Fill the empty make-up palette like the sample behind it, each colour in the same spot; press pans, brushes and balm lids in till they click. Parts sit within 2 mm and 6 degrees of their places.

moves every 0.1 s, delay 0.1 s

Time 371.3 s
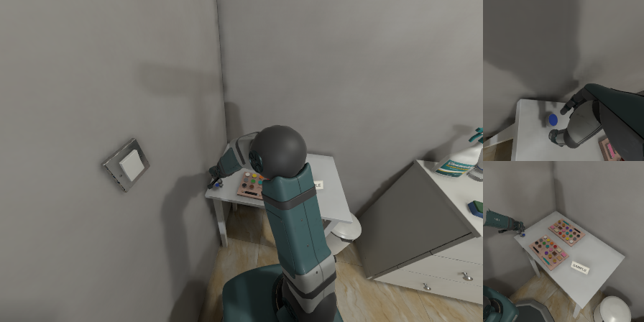C543 R470662382508600505441500581021t515521624i515572625m506543574e516547304

R493508503500499500500
R494511502
R498510501t500505500i500496500
R500508500
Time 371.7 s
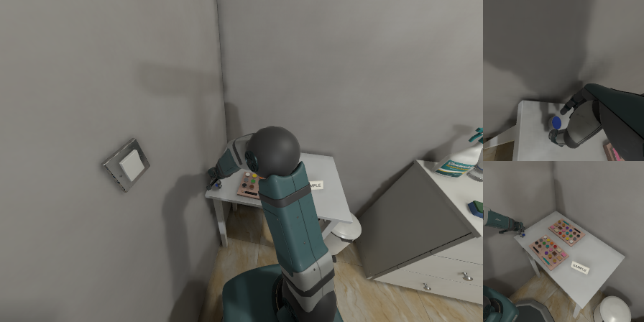C543 R468666382508600505440501580021t515521624i515572625m506543574e515549306

R500506500i500496500
R500503500t500504500i500496500
Rt500503500i500496500
Rt500503500i500496500
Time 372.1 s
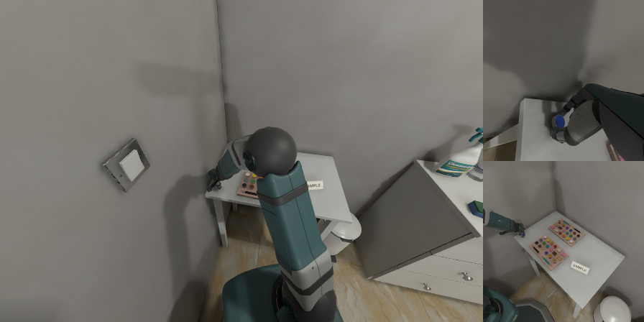C543 R468668382508600505440500580013t515527624i515567625m506543574e514550307

Rt500504500i500495500
Rt500502499i500498499
Rt501506498i501494498m500500498
R500499500t501510497i502491497m500500497
R500492500i501491498
R502485500m500500497
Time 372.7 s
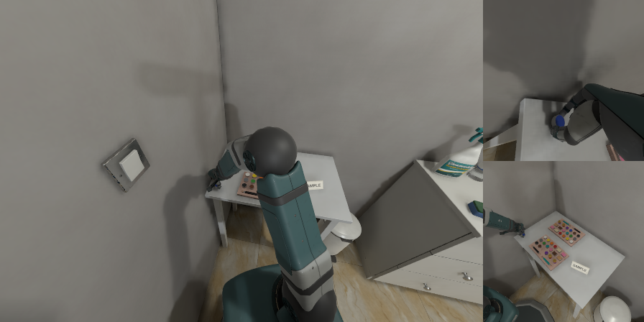C543 R468668382508600505440500580010t515529624i516565625m506543573e514550307

R511482498501502500500m500500497
R521484497500504500500m500500497
R534487496500506500500m500500497
R543491495500508500500
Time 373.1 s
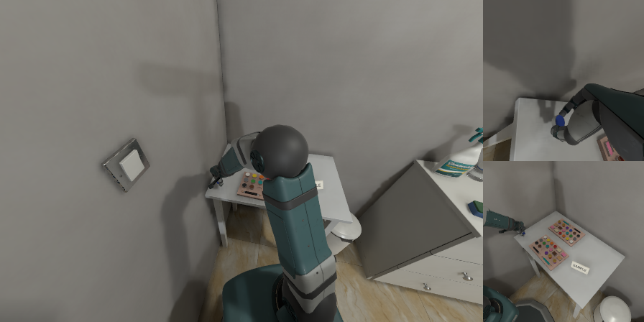C543 R473661382507600505443500582010t515529624i515565625m506543569e518546303

R549495495500509500500m500500497
R551497495500510500500
R551500495500510500500m500500497
R551501495500510499500
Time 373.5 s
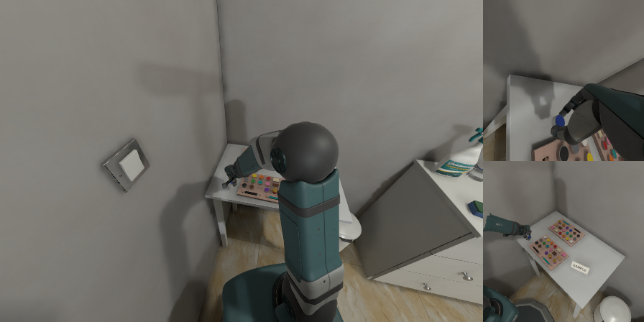C543 R492658379508600505454499589010t515529624i515565625m506544566e526541297

R551503495499511499500
R550504495499511500500t500508498m500501499
R542506496500509500500
R532506497500507499500
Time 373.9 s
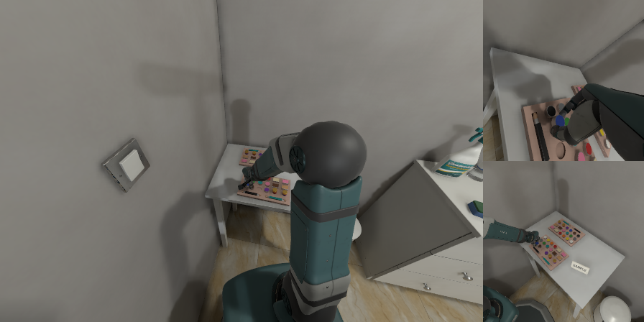C543 R512659377508600503468500595010t515529624i515565625m506544564e532539294

R522505498500505499500
R515504499500503500500
R508503500
hold
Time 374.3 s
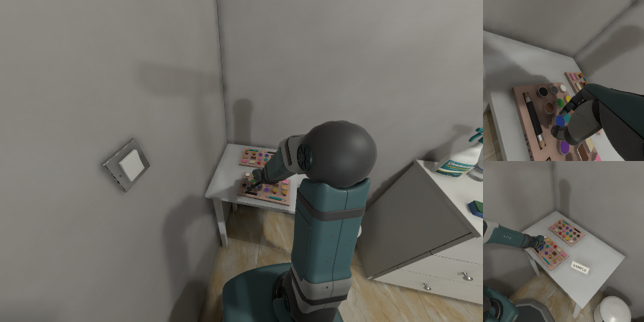C543 R522662376509600502476500597011t515529624i515565625m506544563e535539294

hold
R501499500500500500500
R501500500
R500503500
R500506500
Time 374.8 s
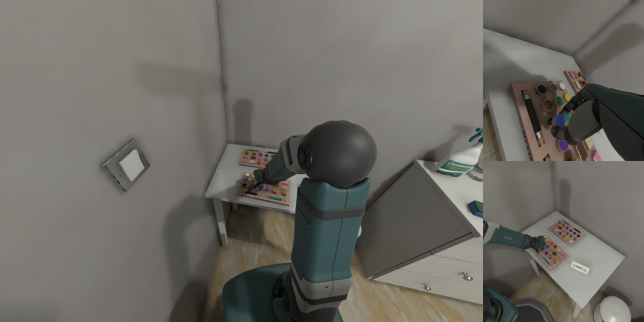C543 R523662376509600502476500597011t515529624i515565625m506544563e535539294

R500506501
R500505500
R500504500
R500503500
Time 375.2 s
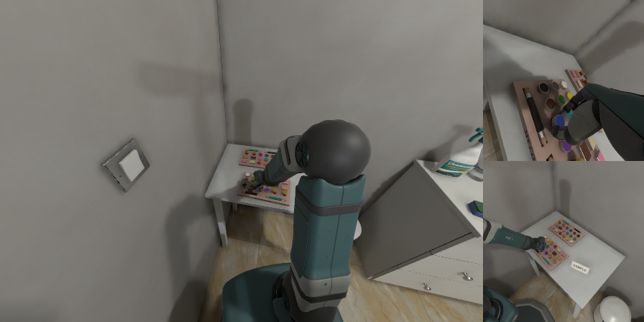C543 R523665376509600502476500597011t515529624i515565625m506544563e534540296

hold
Rt500506499i501493498
Rt500502500i500498500
Rt500499500i500501500
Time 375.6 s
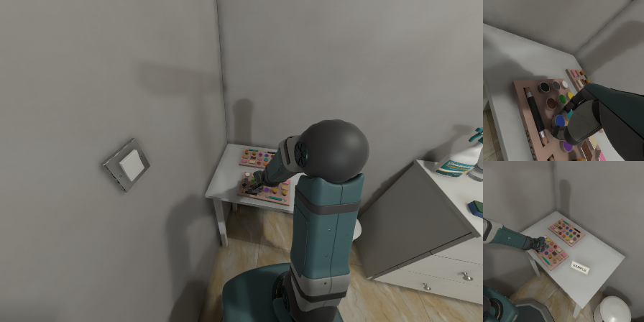C543 R523665376509600502476500597011t515528624i515565625m506544563e534540297

Rt500498500i500503500
hold
hold
R500499500
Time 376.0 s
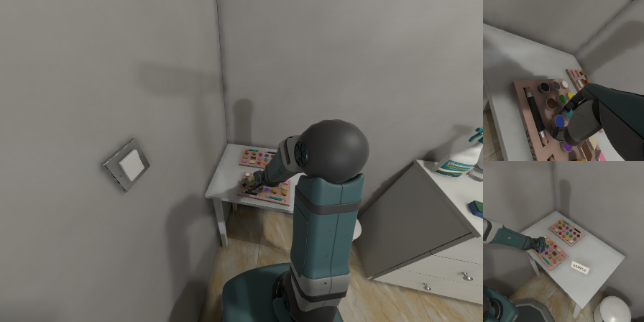C543 R523665376509600502476500597014t515527624i515567625m506544563e534540297

R500494500
R500489500i500501500m500499503
R500491500t500499500m500500506
Ri500501500m500499507
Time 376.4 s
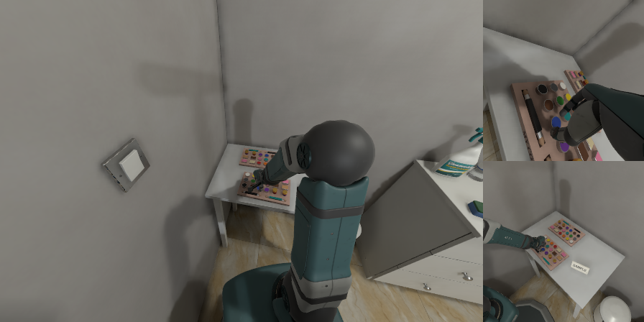C543 R522662376509600503476500597014t515526624i515568625m506544565e535540295

Rm500500506
Rt500499500m500500505
R501499499m500500502
R501497500499502501500m500500502
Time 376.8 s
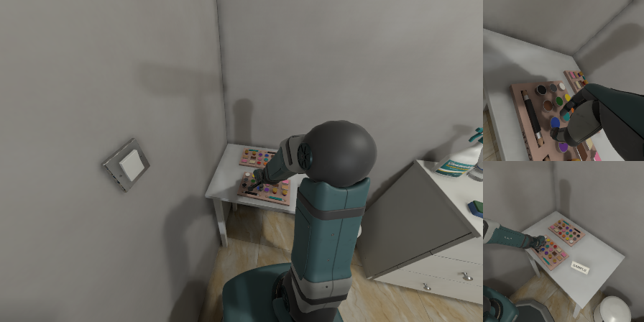C543 R522662376509600502476500597016t515525624i515569625m507543572e535539294

R501493500499505503500m500500502
R501490500499508505500
R502489500499509506500
R503492500499507504500
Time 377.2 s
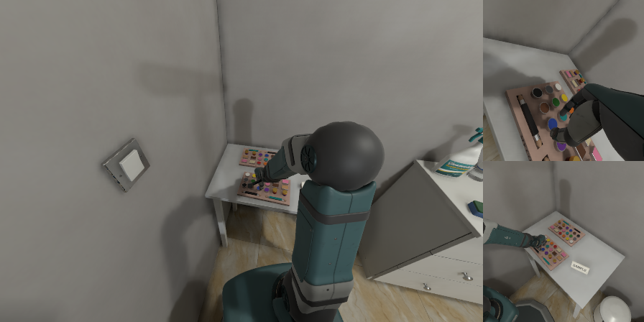C543 R523659376504600500484500599016t515525624i515569625m507543574e535538292

R503495501500504502500
R502498500500502501500
hold
hold
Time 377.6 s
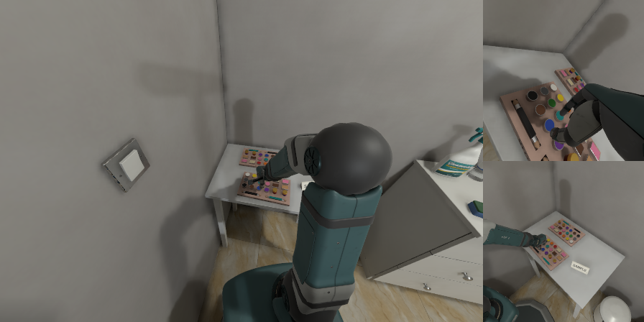C543 R523657376500600500490500599016t515525624i515569625m507543574e536538290

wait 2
Rt501499500i500501500
Rt515504501i500508501m499500502
Rt540524493i500534497m498512532
Rt550545477i504559484m496555551
Rt537559461i510561474m497600530
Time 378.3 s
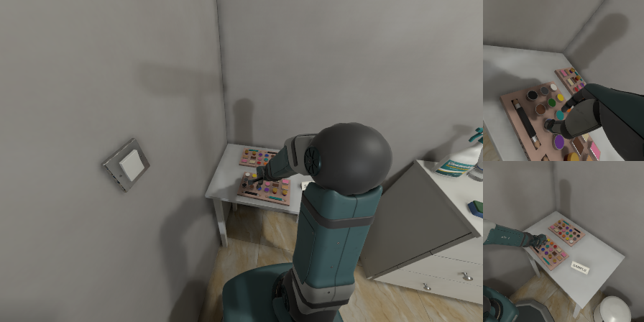C543 R523657376500600500490500599017t541536623i515589625m505546593e536538290

Rt503561455i509536480m500598496
Ri507515488
Rt489517487i503506494m502512492
Rt495500502i499494506m500493506
